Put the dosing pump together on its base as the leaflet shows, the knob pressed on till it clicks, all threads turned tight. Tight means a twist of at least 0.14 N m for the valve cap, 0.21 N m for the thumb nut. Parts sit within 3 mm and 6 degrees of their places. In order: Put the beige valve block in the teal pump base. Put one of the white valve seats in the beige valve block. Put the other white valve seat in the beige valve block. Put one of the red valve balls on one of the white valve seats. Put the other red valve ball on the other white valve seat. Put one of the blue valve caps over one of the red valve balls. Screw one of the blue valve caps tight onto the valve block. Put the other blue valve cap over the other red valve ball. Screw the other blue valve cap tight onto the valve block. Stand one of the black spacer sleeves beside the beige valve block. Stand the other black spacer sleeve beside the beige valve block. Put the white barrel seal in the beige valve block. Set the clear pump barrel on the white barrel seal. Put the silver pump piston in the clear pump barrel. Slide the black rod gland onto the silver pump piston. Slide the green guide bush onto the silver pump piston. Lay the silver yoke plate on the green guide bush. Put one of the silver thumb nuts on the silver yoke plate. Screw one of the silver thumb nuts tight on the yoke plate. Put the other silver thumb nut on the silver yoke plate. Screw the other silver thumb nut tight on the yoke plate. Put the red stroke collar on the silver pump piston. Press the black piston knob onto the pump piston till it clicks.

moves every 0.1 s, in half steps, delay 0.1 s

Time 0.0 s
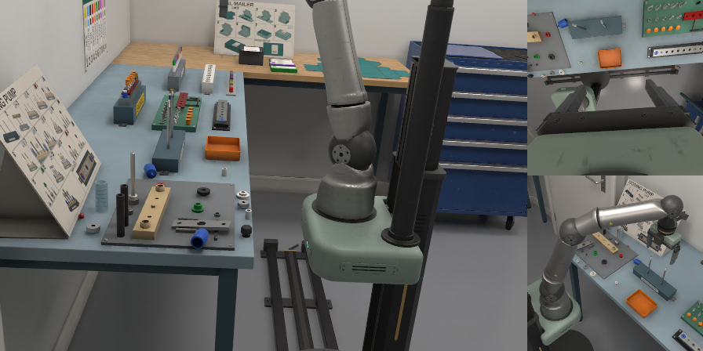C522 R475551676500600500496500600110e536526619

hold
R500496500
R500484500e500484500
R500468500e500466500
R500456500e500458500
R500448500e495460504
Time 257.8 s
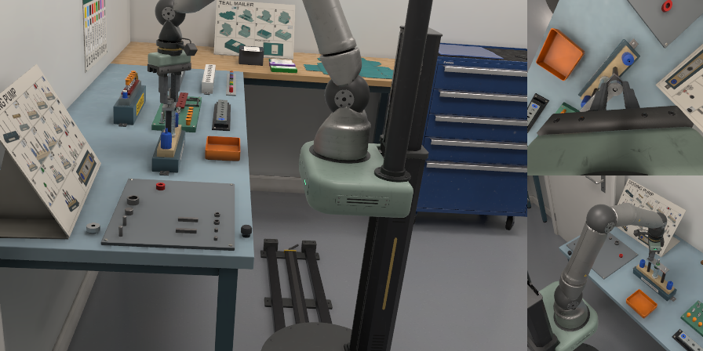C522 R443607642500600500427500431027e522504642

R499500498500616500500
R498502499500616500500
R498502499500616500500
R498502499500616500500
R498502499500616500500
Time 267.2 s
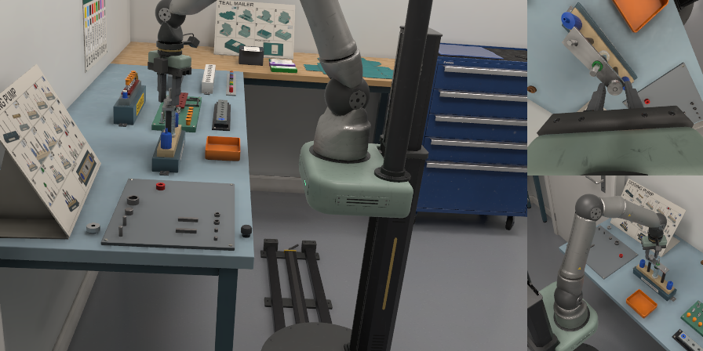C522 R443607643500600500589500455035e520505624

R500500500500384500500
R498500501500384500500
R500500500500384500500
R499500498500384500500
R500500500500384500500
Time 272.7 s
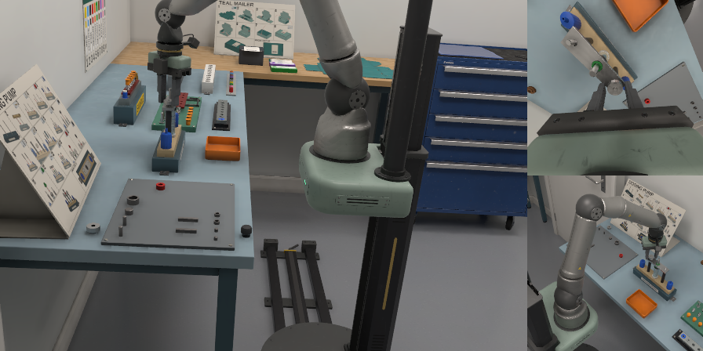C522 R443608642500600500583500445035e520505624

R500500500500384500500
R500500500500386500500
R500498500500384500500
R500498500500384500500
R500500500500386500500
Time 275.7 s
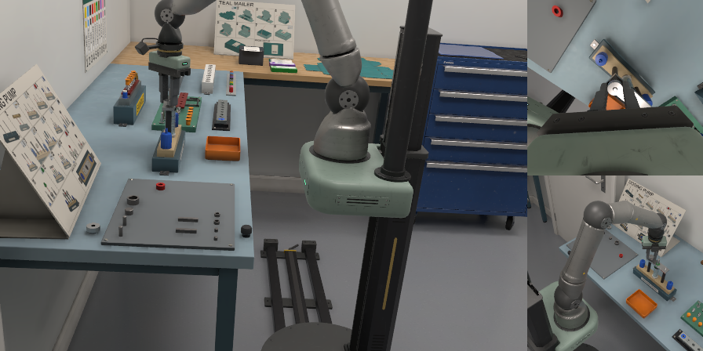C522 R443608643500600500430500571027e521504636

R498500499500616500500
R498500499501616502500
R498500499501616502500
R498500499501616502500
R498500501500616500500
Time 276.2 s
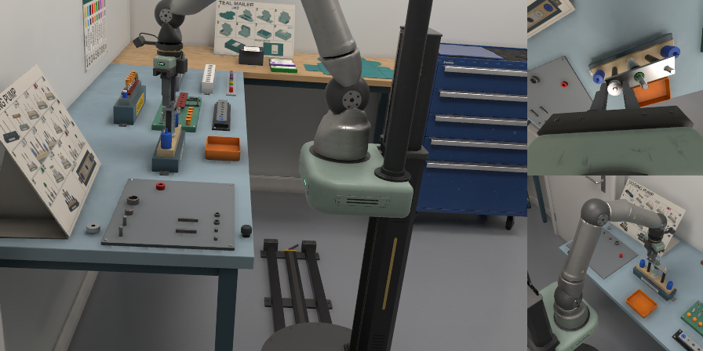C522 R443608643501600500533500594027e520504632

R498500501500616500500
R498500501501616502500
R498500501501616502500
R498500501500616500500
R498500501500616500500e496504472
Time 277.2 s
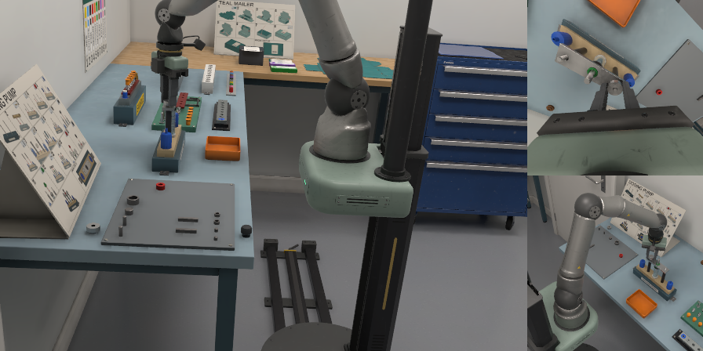C522 R443608643500600500555500416027e519506620

R500500500500522500500
hold
hold
R500500500500450500510
R500500500500400500509
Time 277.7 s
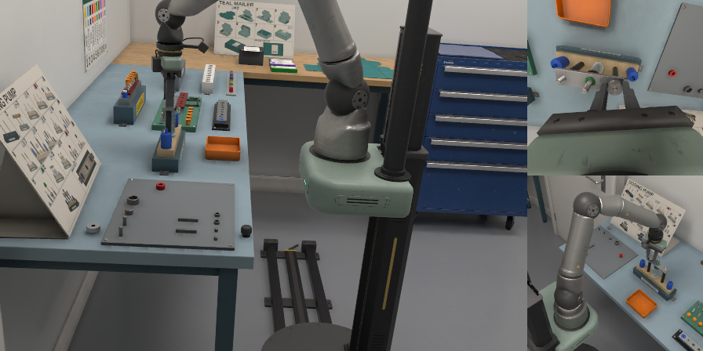C522 R443608643500600500528500404027e519506618

R500500500500386500500
R500500500500384500500
R500500500500384500500
R500500500500386500500
R500500500500384500500
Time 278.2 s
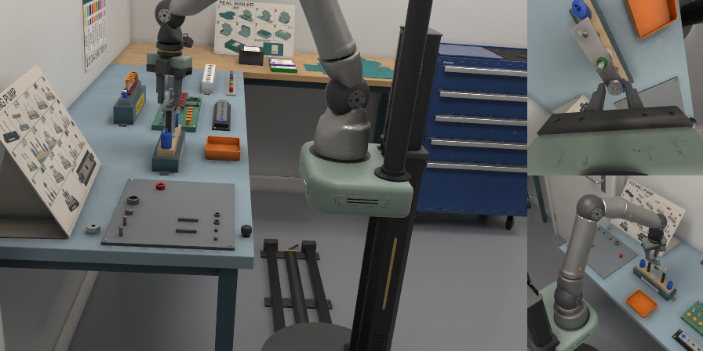C522 R443608643500600500594500465036e520505625

R500500500500384500500
R498500501500384500500
R500500500500384500500
R500500500500384500500
R500500500500386500500
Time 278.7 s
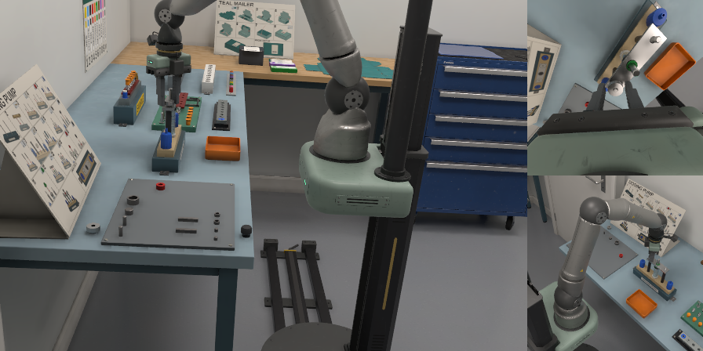C522 R443608643500600500573500569036e520504630

R500500500500386500500
R500500500500384500500
R500500500500384500500
R500500500500384500500
R502500499500384500500
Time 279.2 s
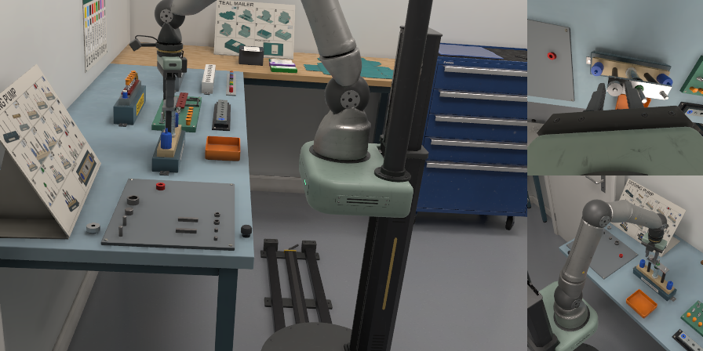C522 R443608643500600500460500592036e521504635

R500500500500384500500
R500500500500386500500
R500500500500386500500
R500500500500384500500
R500500500500384500500
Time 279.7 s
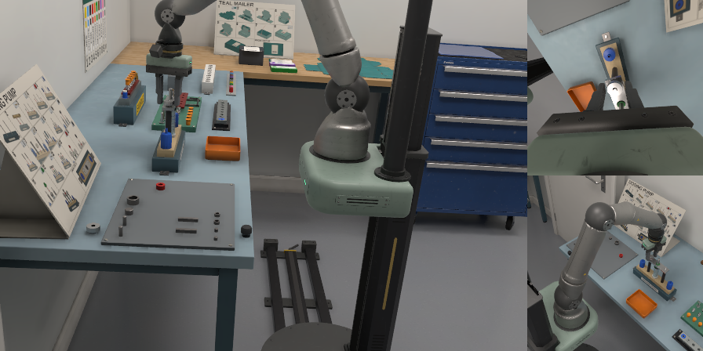C522 R443608643500600500401500516036e521504640

R500500500500384500500
R500500500500392500500
R500500500500434500500
R500500500500486500464
R501500498500546500500
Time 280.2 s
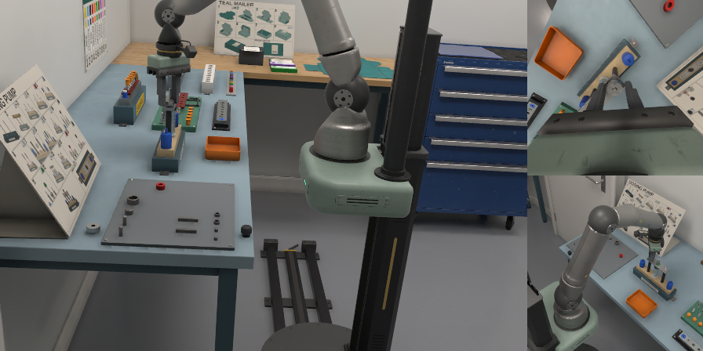C522 R443608643500600500438500422036e521504644

R499500498500592500500
R499500498500612500500
R499500498500616500500
R499500498500616500500
R499500498500614500500
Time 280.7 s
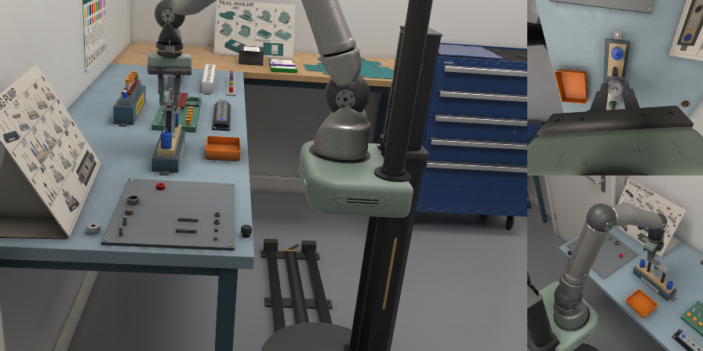C522 R443608643500600500401500489026e521504641

R499500498500614500500
R499500498500614500500
R498500499500616500500
R498500499500616500500
R498500499500614500500e497502476
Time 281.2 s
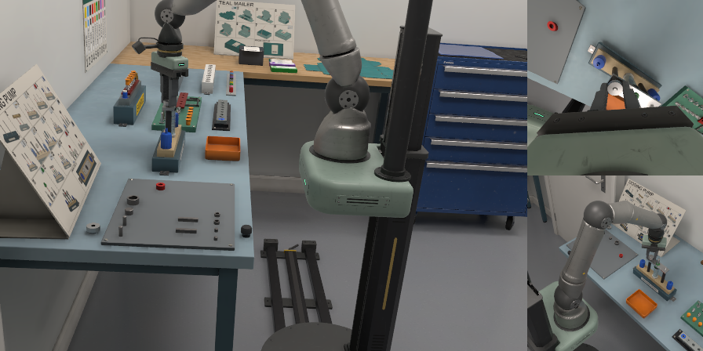C522 R443608643500600500445500583026e521504636

R498500499500614500500
R498500499500616500500
R498500499500614500500
R498500501500614500500
R498500501501606502500
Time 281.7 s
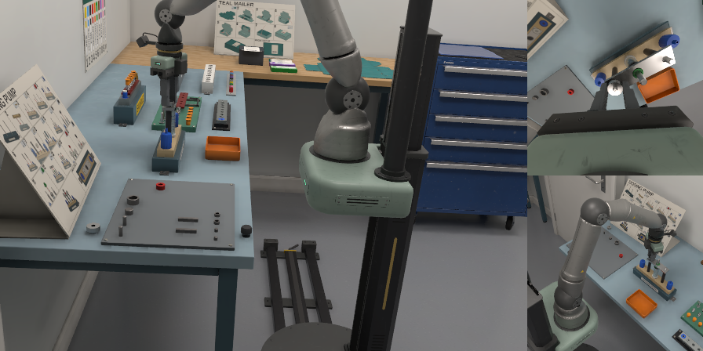C522 R443608643501600500549500587026e520504631

R498500501501566502500
R498500501500522500500
R498500501500504500500
hold
hold
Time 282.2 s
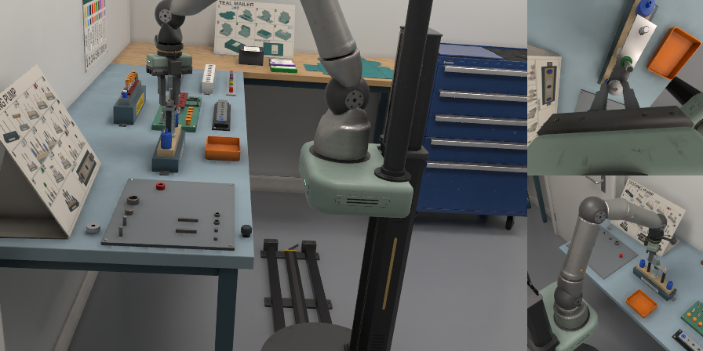C522 R443608643500600500586500552026e520504629

R498500501500518500500
R498500501500536500500
R498500501500542500500
R498500501500540500500
R498500501500530500500
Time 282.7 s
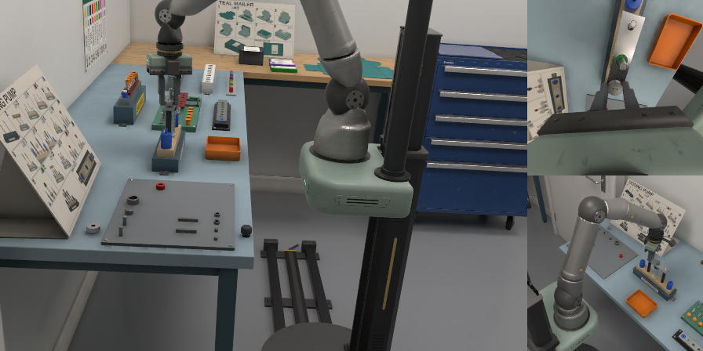C522 R443608643500600499595500532026e520504628

R498500501500520500500
R498500501500516500500
R498500501500514500500
R498500501500514500500
R498500501500514500500
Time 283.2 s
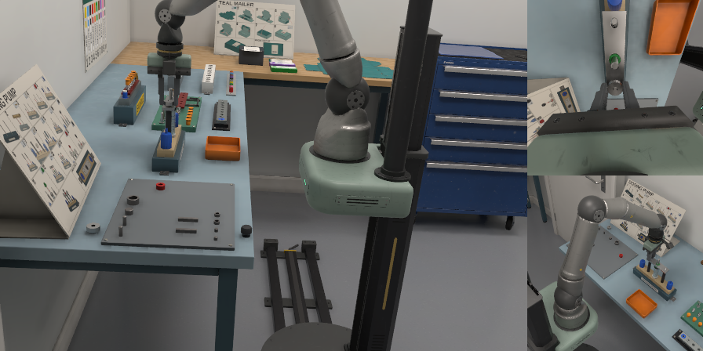C522 R443608643500600499599500511026e520505627

R498500501500514500500
R498500501500514500500
R498500501500514500500
R498500501500514500500
R498500501500514500500
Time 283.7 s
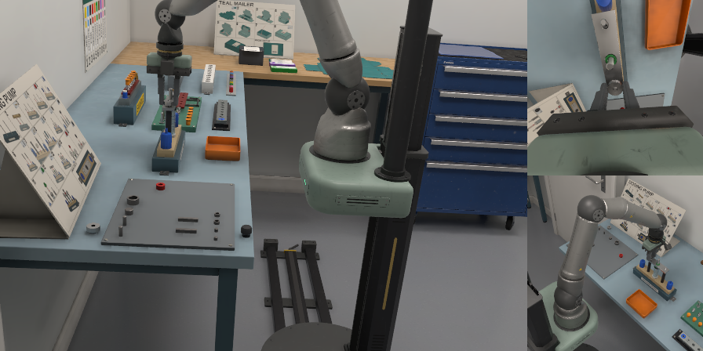C522 R443608643500600499600500497026e520505626

R500500500500496500500
hold
hold
hold
hold
R500500500500460500510
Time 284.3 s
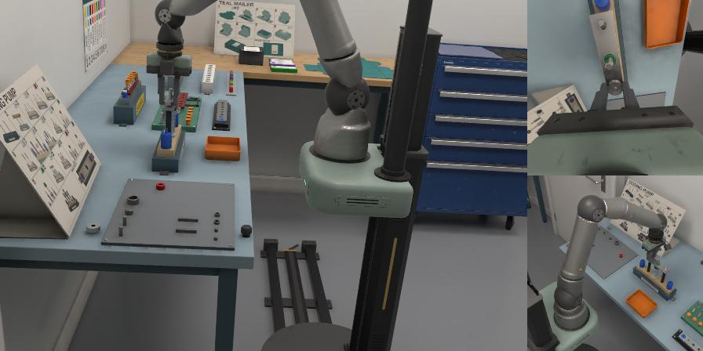C522 R443608643500600499600500495026e520505626

R498500501502422499509
R498500501502410499500
R500500500500410500500
R501498502500410500500
R501500502500416500500
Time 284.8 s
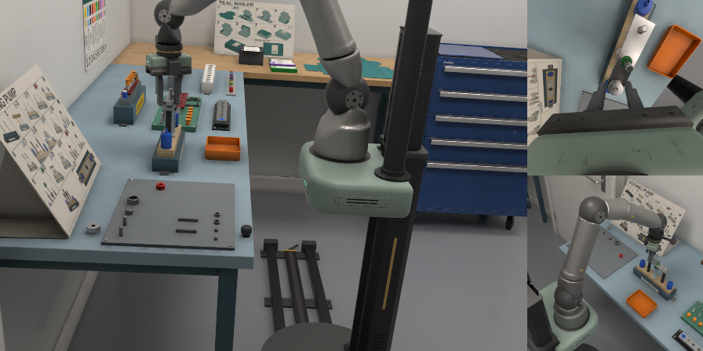C522 R443608642500600500587500549035e520504629

R500500500500448500500
R500500500500482500465
hold
hold
hold
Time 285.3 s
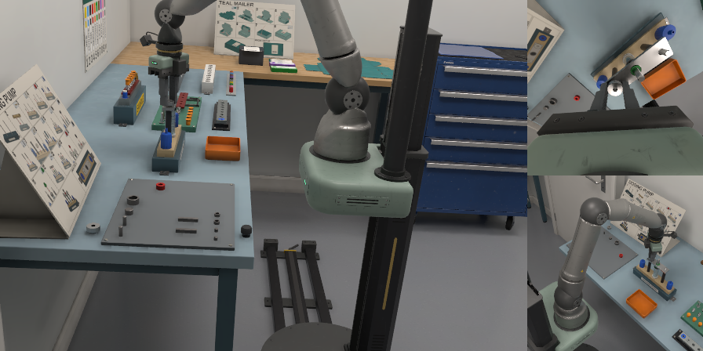C522 R443608643500600500554500584026e520504631

R500500500500502500500
R500500500500514500500
R500500500500526500500
R500500500500532500500
R500500500500534500500
R500500500500534500500
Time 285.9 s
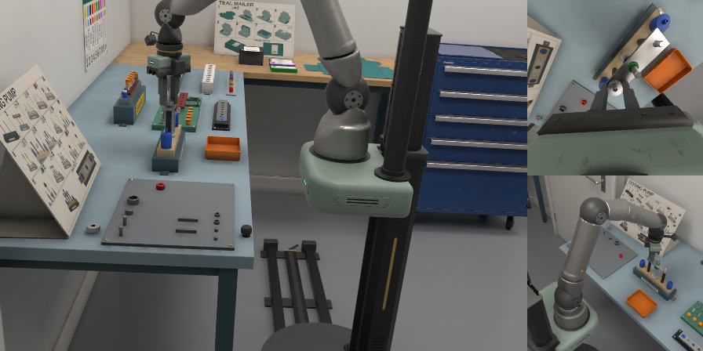C522 R443608643500600500569500572026e520504630

R500500500500532500500
R499500498500532500500
R499500498500534500500
R499500498500534500500
R499500498500532500500
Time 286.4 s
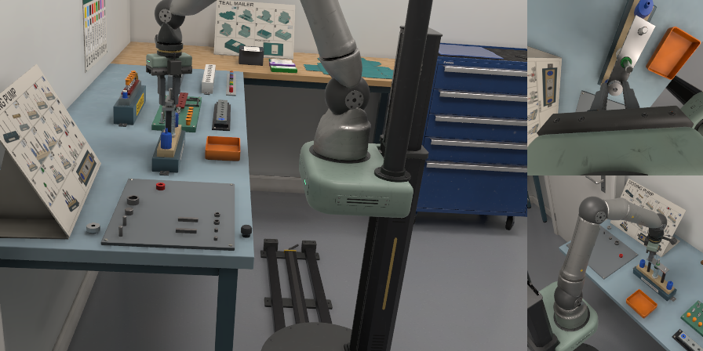C522 R443608643500600500588500548026e520504629

R499500498500520500500
hold
hold
R499500498500502500510
hold
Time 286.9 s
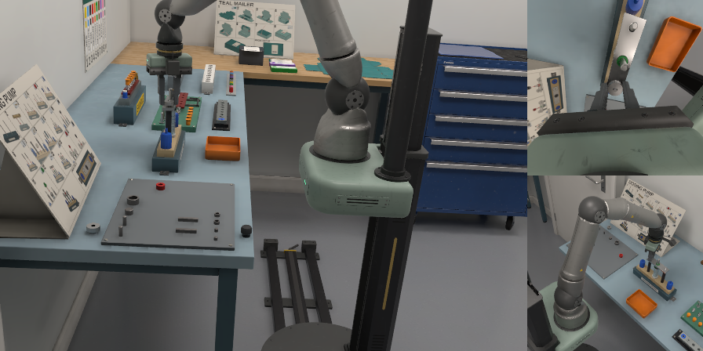C522 R443608643500600500593500538026e520504628

hold
hold
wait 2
R500484500
R500462500
R498436494500498500500
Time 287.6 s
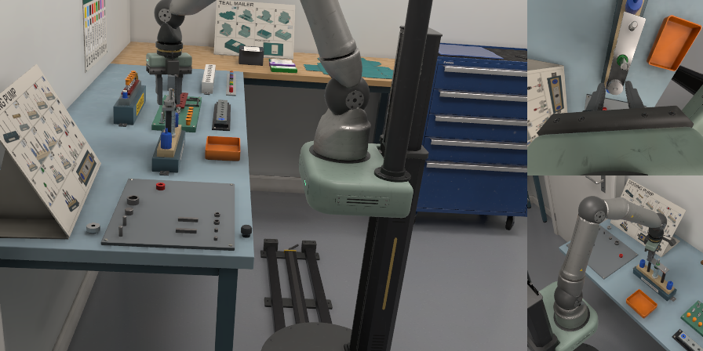C522 R443607642500600500593500537036e521504628

R497422484500494500500
R493434462500488500500
R488460439500480500500
R481496416500472500500
R478524400499468498503
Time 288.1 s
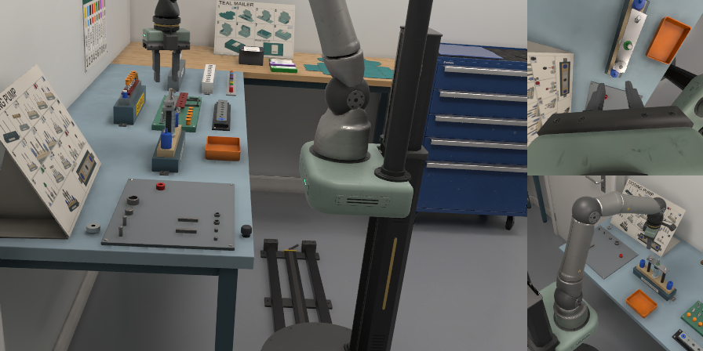C522 R442591637500600500590500543036e526502628

R476538392499466498500
R477544390500464500500
R477544390499464502500
R477544390498464501500
R476544392500464500500
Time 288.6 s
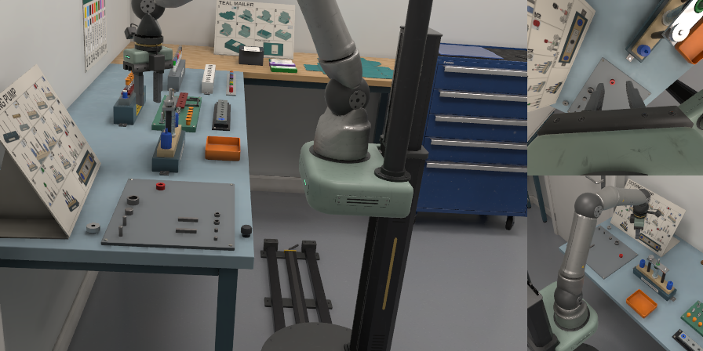C522 R435599608500600501572499570039e517507619

R478544392500464500500
R477544390498466501500
R477544390498466501503
R478544392500464500500
R478544392501464502500
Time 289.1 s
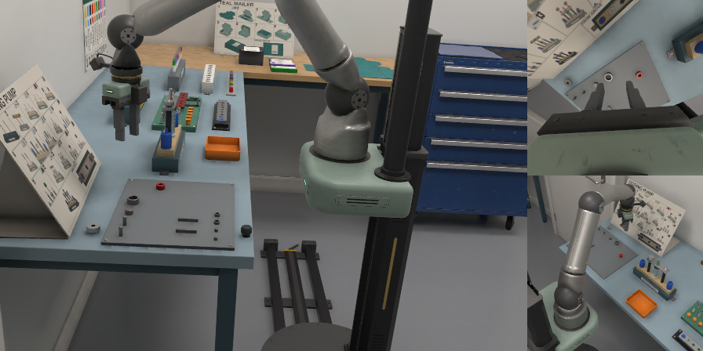C522 R428612575501600500541500591042e505518606

R477544390499464502500
R476544394498466501500
R478546400500468500500
R480554408500470500500
R485566429498478501500
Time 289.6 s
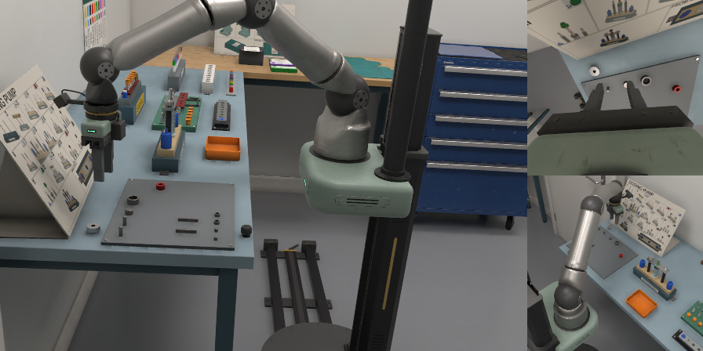C522 R421625545500600501509499600042e493537591

R489572457498486501500
R496558480499492502500
R498538492
R500520500
R501510502
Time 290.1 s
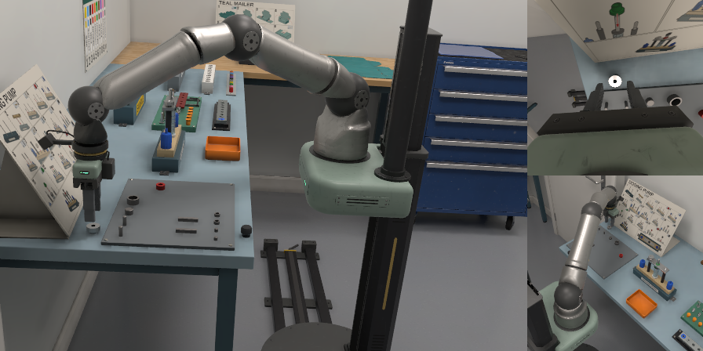C522 R419641534500600500496500600042e488552584

hold
R498500501
hold
R500500500
hold
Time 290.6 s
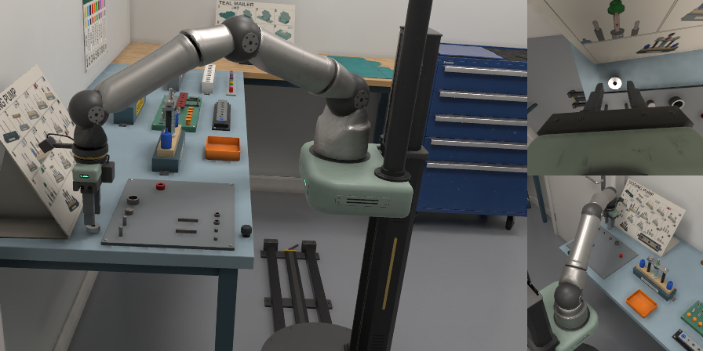C522 R419642534500600500496500600042e488552584

hold
R500514500
R500528500
R500532500
R502522499
R502512499
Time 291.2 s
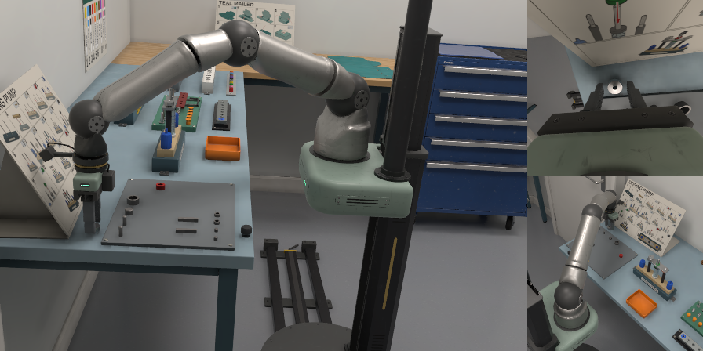C522 R419647534500600500496500600042e488554583

hold
hold
R500500500499500498460
R500500500499500498460
R498500501500500500466
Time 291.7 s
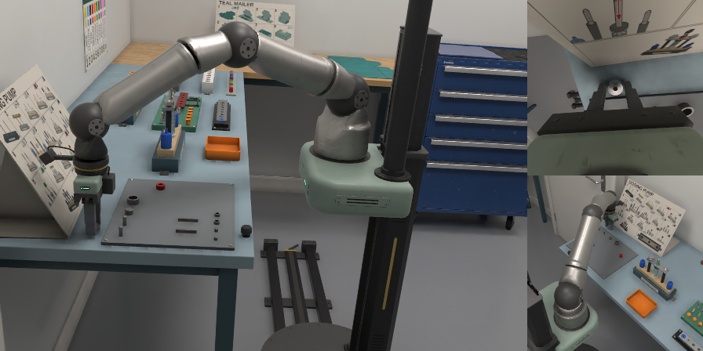C522 R419648534500600500496500600027e487555583

hold
hold
hold
R500484500
R501464502
R502442514500494500500
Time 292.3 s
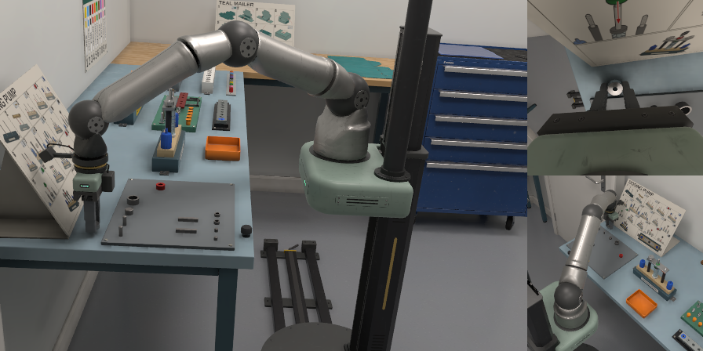C522 R419646534500600500496500600027e487555583

R505428530500484500500
R509426558500470500500
R514436581502456499500
R517448597502448499500
R517456606499446498500
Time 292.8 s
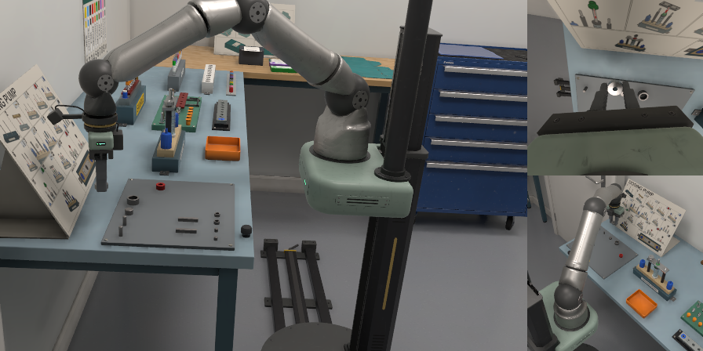C522 R422628549499600500469500595027e491538593

R518458607499444498500
R518458607502442499500
R519456605502442499500
R518456607500444500500
R516458608500444500500
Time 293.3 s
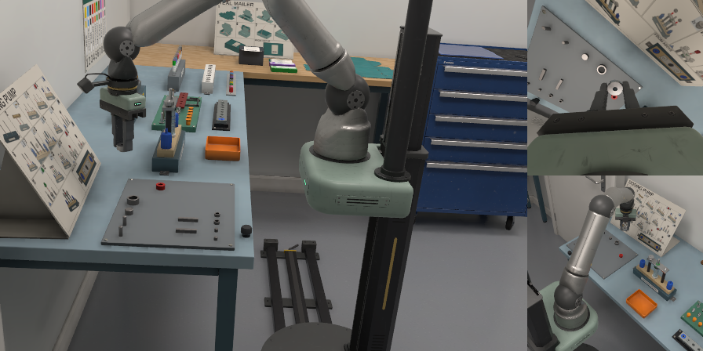C522 R426617576500600500428500569027e499520614

R517458606502442499500
R517458606501442498500
R518458607499444498500
R518458607500444500500
R517458606500442500500
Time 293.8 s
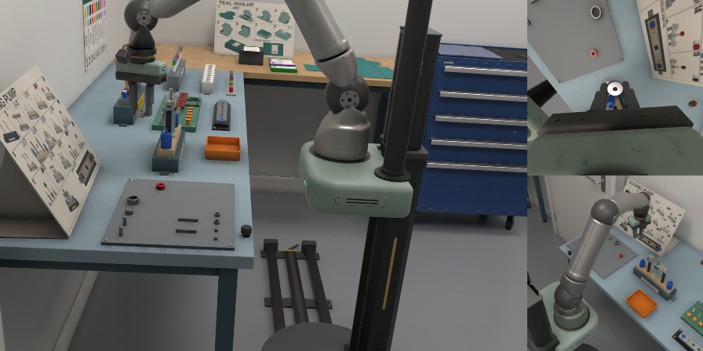C522 R432604609500600500401500516027e510510632

R517458606500442500500
R516458608502442499500
R517458606502442499500
R518460607500444500500
R518460607500444500500
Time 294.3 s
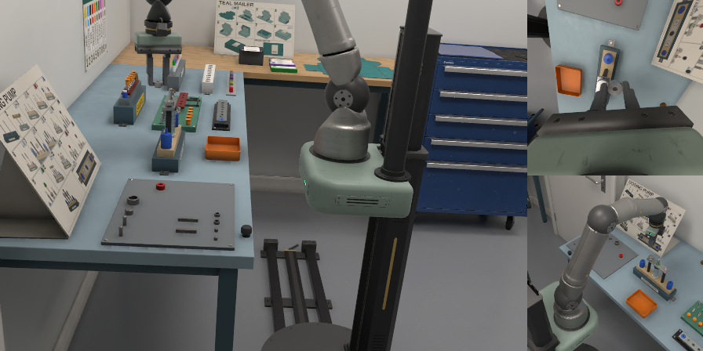C522 R437593638500600500408500462027e521504643

R517464604500444500500
R513486592500450500500
R514514579500458500500
R509544556502470499500
R505564532502482499500
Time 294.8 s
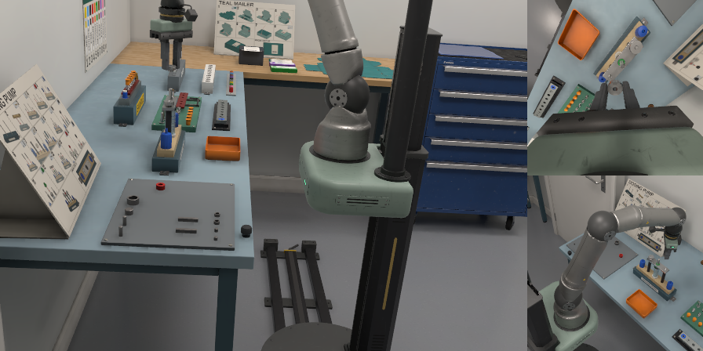C522 R442590664500600500434500425027e527503650

R502556514500490500500
R502536506
R500518500
R499508498
hold
